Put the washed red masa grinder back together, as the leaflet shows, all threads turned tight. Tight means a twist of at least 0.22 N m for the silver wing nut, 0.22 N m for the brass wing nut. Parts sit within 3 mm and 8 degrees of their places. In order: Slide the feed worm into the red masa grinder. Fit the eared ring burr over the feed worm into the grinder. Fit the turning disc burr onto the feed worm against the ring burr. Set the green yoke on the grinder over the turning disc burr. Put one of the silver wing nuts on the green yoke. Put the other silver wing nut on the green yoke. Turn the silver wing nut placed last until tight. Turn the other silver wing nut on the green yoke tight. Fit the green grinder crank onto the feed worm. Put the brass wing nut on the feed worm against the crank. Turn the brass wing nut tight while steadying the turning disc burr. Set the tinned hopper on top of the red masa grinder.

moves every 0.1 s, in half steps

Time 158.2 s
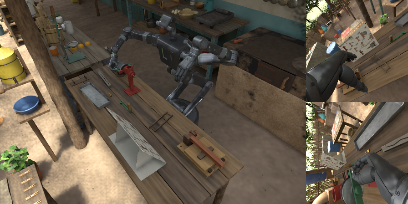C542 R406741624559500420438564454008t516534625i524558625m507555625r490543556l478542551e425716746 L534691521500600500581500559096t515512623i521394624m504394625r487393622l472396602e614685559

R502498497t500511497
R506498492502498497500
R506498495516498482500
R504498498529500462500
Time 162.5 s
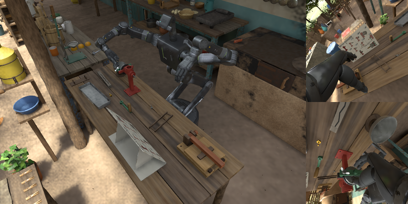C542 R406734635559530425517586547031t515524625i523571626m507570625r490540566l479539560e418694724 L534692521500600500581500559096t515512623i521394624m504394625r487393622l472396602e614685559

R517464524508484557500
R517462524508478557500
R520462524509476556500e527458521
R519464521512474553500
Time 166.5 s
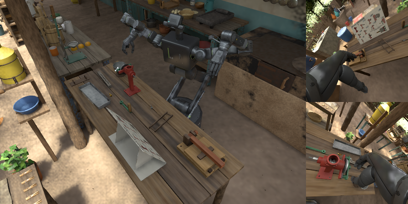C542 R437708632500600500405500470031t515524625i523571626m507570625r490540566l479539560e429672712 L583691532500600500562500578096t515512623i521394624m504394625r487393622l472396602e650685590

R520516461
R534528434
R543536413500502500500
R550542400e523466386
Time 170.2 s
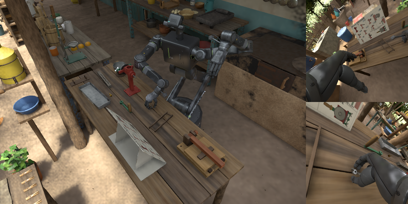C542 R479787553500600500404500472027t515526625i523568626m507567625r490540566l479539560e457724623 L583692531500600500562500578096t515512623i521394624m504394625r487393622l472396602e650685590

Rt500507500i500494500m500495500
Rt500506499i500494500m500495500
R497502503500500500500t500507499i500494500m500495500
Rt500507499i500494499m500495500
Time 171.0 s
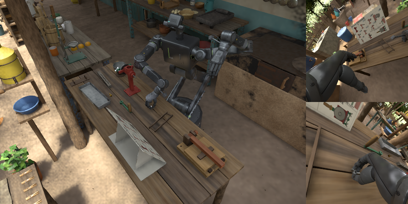C542 R479787553500600500404500472011t515533625i524559626m507559626r490540566l479539560e457724623 L583692531500600500562500578096t515512623i521394624m504394625r487393622l472396602e650685590

Rt502512496i499494498m499495498
R498500501r500500497l501500497
Rt501512497i499493498m500494498r500500497
Ri499494498r500500497l501501497
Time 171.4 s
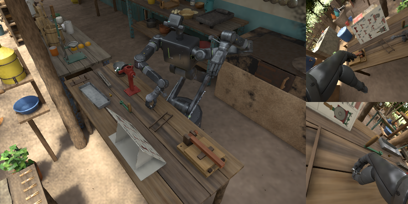C542 R479787552500600500404500472008t515535624i524557625m506559625r490540563l479539557e457724623 L583692531500600500562500578096t515512623i521394624m504394625r487393622l472396602e650685590

Rr500500497
Rm500494497r500500497l500500498
R500496503r500501497l500500498
R500480503e498500501
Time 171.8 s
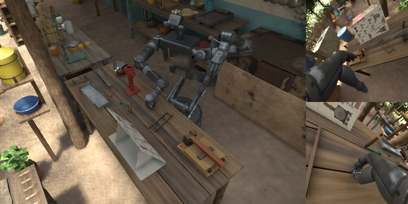C542 R479787552500600500404500472008t515535625i524557625m506558625r490540559l479540553e457724623 L583692531500600500562500578096t515512623i521394624m504394625r487393622l472396602e650685590

R498456504499500498500e493490503
R495440509496500498500t501512496r499501498l500501499
R490428519493502495500
R481418536487504490500
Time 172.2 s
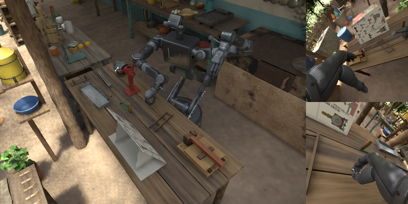C542 R478776554502600498404501472008t515534625i524557625m506558625r490541557l479541552e453720625 L583692531500600500562500578096t515512623i521394624m504394625r487393622l472396602e650685590

R470404552479506484500r500502499l500501499
R464394563476506481500e417442572
R462390567475506479500e422426584
R463386569474508477500
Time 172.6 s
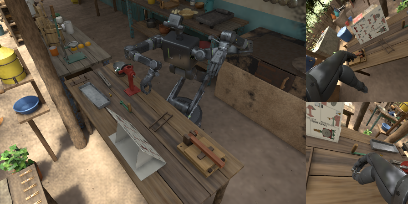C542 R472758563513598483404508475008t515534624i524557625m506558625r490543556l478542551e436708639 L582692531500600500562500578096t515512623i521394624m504394625r487393622l472396602e650685590

R464388570474508477500
R462388570474508477500
R462388570474506475500
R461390570474506475500
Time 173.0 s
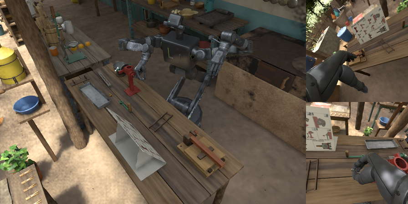C542 R464731578529588462405521478008t515534624i524557625m506558625r490543556l478542551e423702660 L583692531500600500562500579096t515512623i521394624m504394625r487393622l472396602e650685590

R458394575474506475500
R451408586474506475500
R446426598473506473500
R439454609474506472500
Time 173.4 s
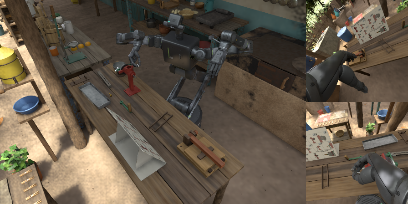C542 R454711595542572444409535477008t515534624i524557625m506558625r490543556l478542551e415703685 L583692531500600500562500578096t515512623i521394624m504394625r487393622l472396602e650685590

R435478617474504472500
R434494618476504473500
R434502618477504475500
R433508621476504473500
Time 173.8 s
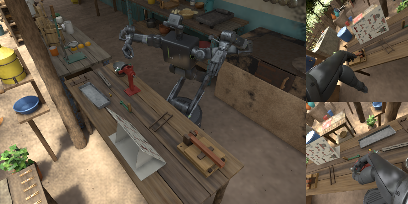C542 R441708619552551432417548472008t515534624i524557625m506558625r490543556l478542551e419713724 L583691532500600500562500578096t515512623i521394624m504394625r487393622l472396602e650685590

R435518620476504473500
R439544609474504472500e634490664
R446572593472504469500e629492624
R457600571470504470500e604506583
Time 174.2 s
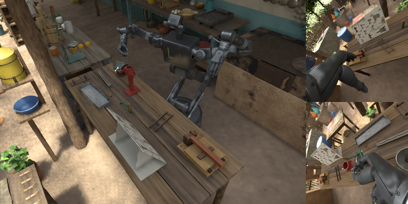C542 R429716641559526423427559464008t515534624i524557625m506558625r490543556l478542551e444713758 L583691532500600500562500578096t515512623i521394624m504394625r487393622l472396602e650686590

R469616548473504473500
R485612523480502478500
R498594504486500483500
R511558486491500489500
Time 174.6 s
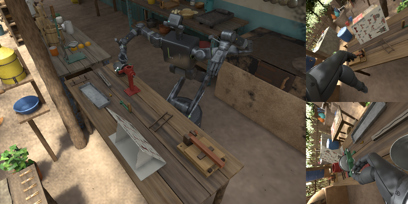C542 R425738648559502420437564455008t515534624i524557625m506558625r490543556l478542551e453717765 L583691532500600500562500579096t515512623i521394624m504394625r487393622l472396602e650685590

R520524474
R516506479
R508502488t502512496i498494498
R500500497502500499500
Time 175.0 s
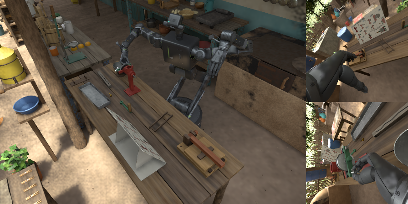C542 R428741644559500419438564454008t515534624i524557625m506558625r490543556l478542551e451717763 L583691532500600500562500578096t515512623i521394624m504394625r487393622l472396602e650685590

hold
hold
hold
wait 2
R499500496
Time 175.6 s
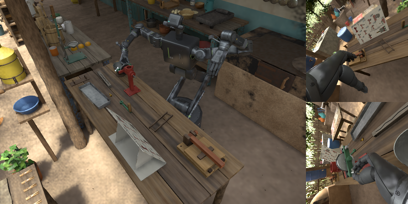C542 R428741644559500419439564455008t515534624i524557625m506558625r490543556l478542551e451717763 L583691532500600500562500578096t515512623i521394624m504394625r487393622l472396602e650685590

hold
hold
hold
R502498493
R504498489
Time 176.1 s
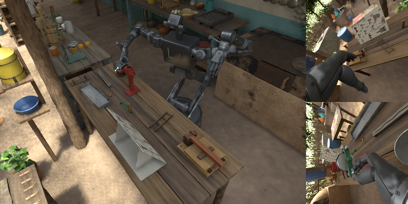C542 R428741643559500419439564454008t515534624i524557625m506558625r490543556l478542551e450717763 L583691532500600500562500578096t515512623i521394624m504394625r487393622l472396602e650685590

R506498488
R506500488
R504500492
hold
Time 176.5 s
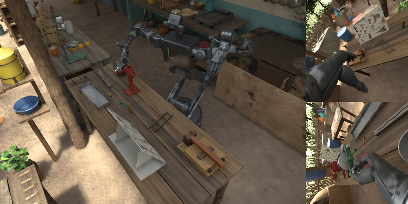C542 R429741641559500420439564454008t515534624i524557625m506558625r490543556l478542551e449716762 L583691532500600500562500579096t515512623i521394624m504394625r487393622l472396602e650685590

Rt501508498i499496499m500496499
hold
hold
R502500493i499495498m500496498
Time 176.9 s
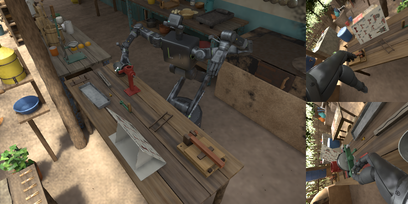C542 R430741641559500420439564454009t515534625i523558626m506559626r490543556l478542551e449716762 L583691532500600500562500578096t515512623i521394624m504394625r487393622l472396602e650685590

R505500491503500497500
R504500492513500481500
R502500496528498462500
R502500496543498439500t501511497
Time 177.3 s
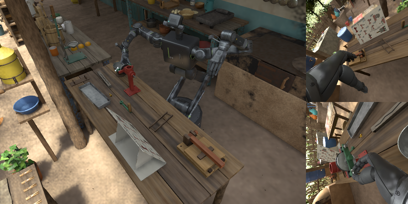C542 R430741640559500420448576461009t514534625i524557625m507558625r490543556l478542551e446714760 L583691532500600500562500578096t515512623i521394624m504394625r487393622l472396602e650685590

R499500496556500423500t502512496m499495498
R499500496563500413500t503513496i499494499
R500500497566500407500
R500500497566498407500i499495498m500494497
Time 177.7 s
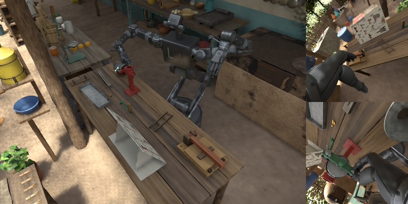C542 R430741640559500419503600501008t513534624i524557626m506559625r490543556l478542551e435714750 L583691532500600500562500579096t515512623i521394624m504394625r487393622l472396602e650685590

R502500496566498410500
R502500496555498425500
R500500497540498444500
R498500501523500468500
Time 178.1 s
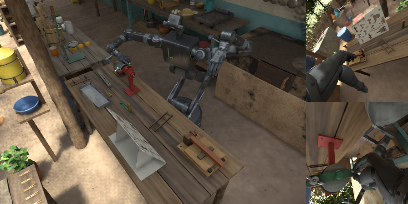C542 R430741640560500420551577538008t513534624i524556625m506559625r490543556l478542551e426719738 L582691532500600500562500578096t515512623i521394624m504394625r487393622l472396602e650685590

R497498505510500487500t505512496
R497498505
hold
hold
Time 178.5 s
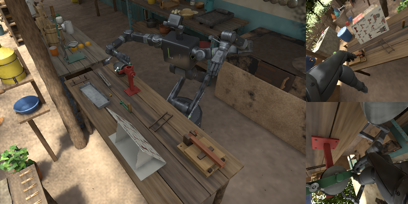C542 R430741640560500420556572542008t514534624i524557625m506559625r490543556l478542551e425719736 L583691532500600500562500579096t515512623i521394624m504394625r487393622l472396602e650685590

R497500500
R499500498t504509497i499496499m500495498
Rt501503499i500499499m500498499
Rt500499500i500501500m500501500
Rt500499500i500501500m500501500
Rt500498500i500502500m500502500
Rt500498500i500503500m500502500
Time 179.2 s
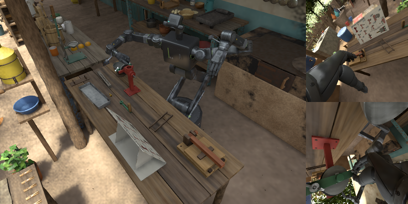C542 R430741640560500420556572542013t513532624i524559625m507561625r490543556l478542551e425719736 L583691532500600500562500578096t515512623i521394624m504394625r487393622l472396602e650685590

Rt501495500i500507500m500506500r500499501l500499501
Rm500505500r500499502l500500503
Rt501497500r500498506l500499503
Rt501499500i500502500r500499504l501498506
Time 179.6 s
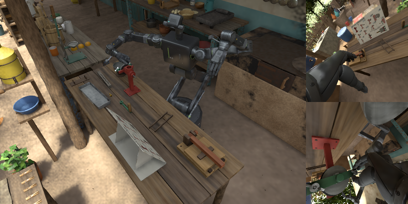C542 R430741640560500420556572542023t514528624i524565625m507567625r490541560l478541554e425719736 L583691532500600500562500578096t515512623i521394624m504394625r487393622l472396602e650685590

Rr500499507
Rl500500503
Rr500499503l500500502
Rr500500502
Rr500500501
hold
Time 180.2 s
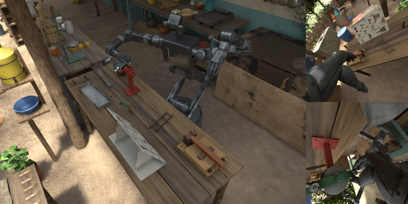C542 R430741640560500420556572542024t515527624i524566625m507567625r490540566l478539559e425719736 L583691532500600500562500579096t515512623i521394624m504394625r487393622l472396602e650685590

R495498509
R488498520
R480498529
R479498528499500498500
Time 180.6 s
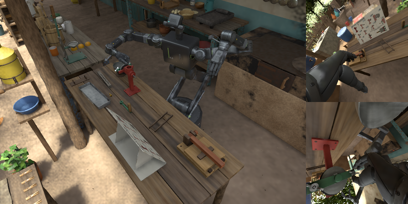C542 R427741644559500420556572541024t515527624i524566625m507567625r490540566l478539559e426719738 L583691532500600500562500578096t515512623i521394624m504394625r487393622l472396602e650685590

R487500519
R495500507
hold
hold
Rt505502500i500504501
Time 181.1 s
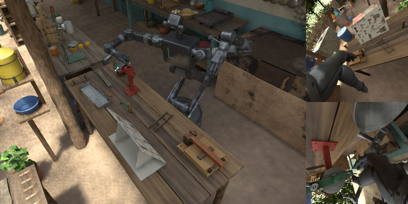C542 R425741646560499420556572541024t515527624i524566625m507567625r490540566l478539559e426718739 L583691532500600500562500578096t515512623i521394624m504394625r487393622l472396602e650685590

Rt528515497i502523501m500512503r500499505l501500501
Rt547533485i503552491m500545502r498509534l500500516
Rt544550469i502559480m499563493r494551553l493522541
Rt519556458i501549472m498567474r493595530l482564536
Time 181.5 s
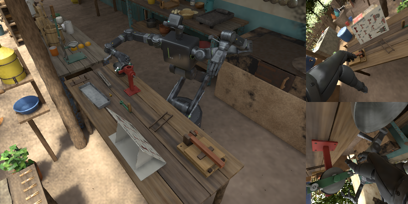C542 R425741646560499420556572541040t568568603i527624613m506622625r486569616l476549593e426718739 L583691532500600500562500578096t515512623i521394624m504394625r487393622l472396602e650685590

Rt494545464m498541476r495587499l482576510
Rt487526479i500511490l487557485
Rt492508494i498499501m499503497l496524486
Rt498494505i493480518m499478515r500494504l499506495
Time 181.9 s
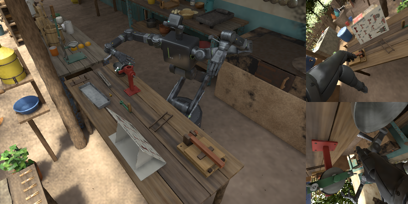C542 R425741646560499420556572541027t558602575i526639601m504649606r483638604l459620588e426718739 L583691532500600500562500578096t515512623i521394624m504394625r487393622l472396602e650685590

Rt495479512i490448529m499431519r502455517l503480513
Rt485466512i493420522m501403486r505414496l510442513
Rt472457502i497433508m502423457r507417459l517424482
Rt470462494m503465457r506453451l514445459
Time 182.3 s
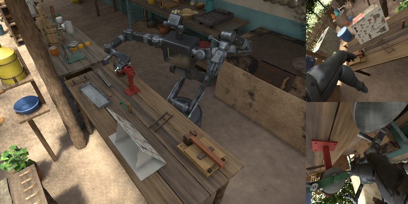C542 R425741646560499420556572541000t542569588i516564628m505551599r488551600l468559599e426718739 L583691532500600500562500578096t515512623i521394624m504394625r487393622l472396602e650685590

Rt481477494m501493480l510480462
Rt490489497i500496499m500498493r500499491
Rt496496498i500496499m500500495r500500495l501500495
R499496498499500506500i501496499r500501495
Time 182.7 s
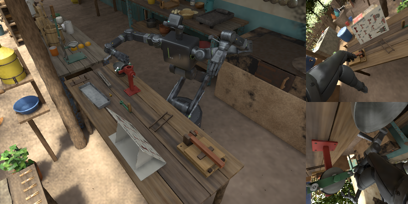C542 R425741646560500420556572541000t522545581i517550625m506543576r490540568l478539561e426718739 L583691532500600500562500578096t515512623i521394624m504394625r487393622l472396602e650685590

R499494498501498514500
R500488497503494523500
R501484494505492532500i500499500
R501480494507492541500
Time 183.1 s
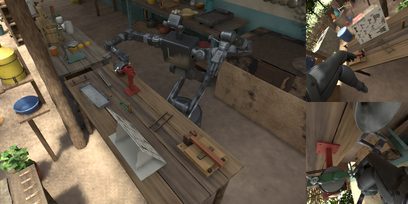C542 R425739646562510422543579544000t521544580i517549625m506544575r490540566l478539560e426718738 L583691532500600500562500578096t515512623i521394624m504394625r487393622l472396602e650685590

R501478494508490545500
R504480492507492541500
R507484484504494530500e490494488
R511488478502496519500e490492485
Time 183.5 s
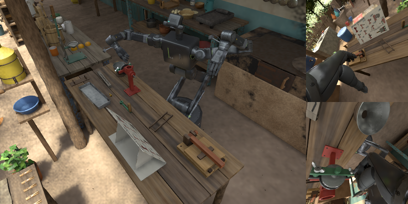C542 R426736644560531426517585549000t521544580i518547624m506544575r490540566l478539560e425717736 L583691532500600500562500579096t515512623i521394624m504394625r487393622l472396602e650685590

R514492473502498509500
R512498477
hold
hold
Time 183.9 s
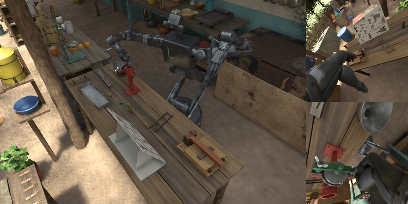C542 R428736640559534427513585550000t521544580i518547624m506544575r490540566l478539560e423717733 L583692532500600500562500578096t515512623i521394624m504394625r487393622l472396602e650685590

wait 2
R500498500
hold
R501498502
hold
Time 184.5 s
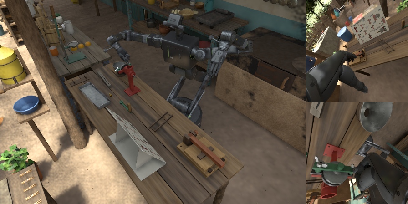C542 R429736640559534427513585550000t521544580i518547624m506544575r490540566l478539560e423717733 L583691532500600500562500578096t515512623i521394624m504394625r487393622l472396602e650685590

R500498500
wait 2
R493510495
R487522490
R488530492
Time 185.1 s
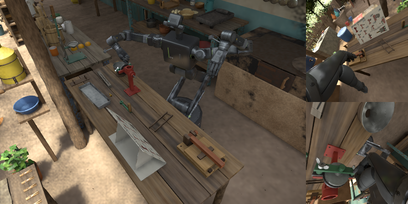C542 R427738639560534427513586550000t521544580i518547624m506544575r490540566l478539560e423717732 L583691532500600500562500579096t515512623i521394624m504394625r487393622l472396602e650685590

R495534497
R507530505
R516526513
R521514516
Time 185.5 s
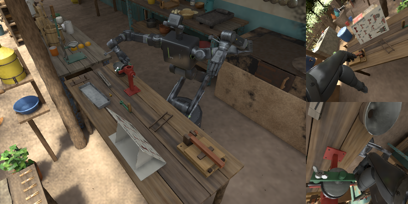C542 R428744639559534427513586550000t521544580i518545623m506544575r490540566l478539560e424718734 L583691532500600500562500578096t515512623i521394624m504394625r487393622l472396602e650685590

R525502518
R528486519i499504501
R524474517
R517464512i499504501
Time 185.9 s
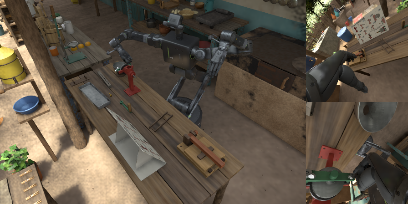C542 R433743643559534427513585550000t521544580i517547624m506544575r490540566l478539560e426717738 L582691532500600500562500578096t515512623i521394624m504394625r487393622l472396602e650685590

R508460504i499504501
R497464497i499505501
R487470490
R479484484
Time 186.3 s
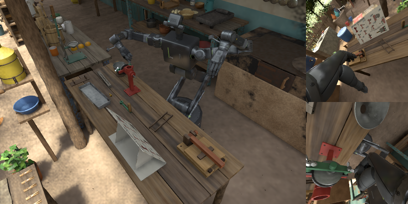C542 R433735643559534427513585550000t521544580i517550625m506544575r490540566l478539560e425716737 L583691532500600500562500579096t515512623i521394624m504394625r487393622l472396602e650685590

R472496479
R471510480
R475522482
R484530487
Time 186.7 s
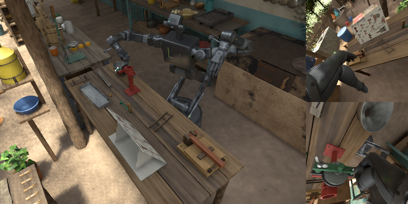C542 R428737639560534427513586550000t521544580i517548625m506544575r490540566l478539560e423717732 L583691532500600500562500578096t515512623i521394624m504394625r487393622l472396602e650685590

R489536493i499504501
R501536502
R512530508
R521518516i499505502
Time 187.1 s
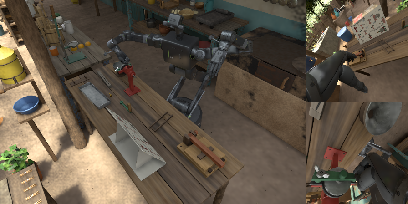C542 R428744639559534427513586550000t521544580i517546624m506544575r490540566l478539560e423718733 L583691532500600500562500578096t515512623i521394624m504394625r487393622l472396602e650685590

R526506520i499506502
R528490519
R527478517
R519468513
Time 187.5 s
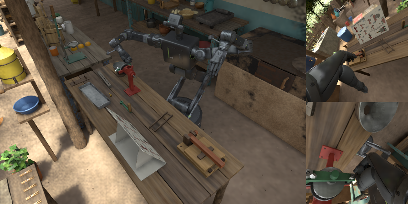C542 R433743643559534427513585550000t521544580i517551626m506544575r490540566l478539560e426717738 L582691532500600500562500579096t515512623i521394624m504394625r487393622l472396602e650685590

R511464507
R500464500
R491468492
R480478485
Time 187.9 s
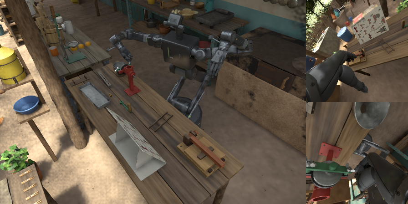C542 R433736643559534427513585550000t521544580i516554626m506544575r490540566l478539560e425717737 L583691532500600500562500578096t515512623i521394624m504394625r487393622l472396602e650685590

R475490482i500497499
R474504480i500496499
R474518480
R479530484i500496499
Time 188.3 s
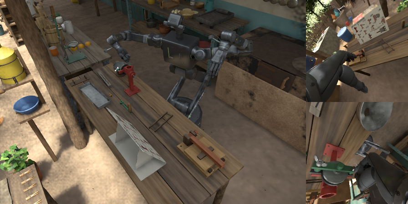C542 R429735640560534427513586550000t521544580i516552626m506544575r490540566l478539560e423718732 L583691532500600500562500578096t515512623i521394624m504394625r487393622l472396602e650685590

R484536490i501495498
R496538498i500497499
R508534506i500499499
R519522513i499500500
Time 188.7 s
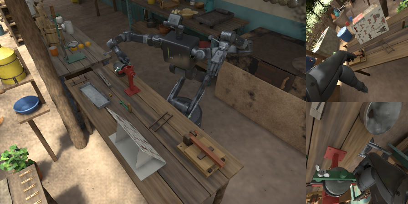C542 R427743639560534427513586550000t521544580i518542622m506544575r490540566l478539560e423718733 L583691532500600500562500578096t515512623i521394624m504394625r487393622l472396602e650685590

R525510518i499503501
R528496519i499505502
R528482519i499506502
R523470515i499505502
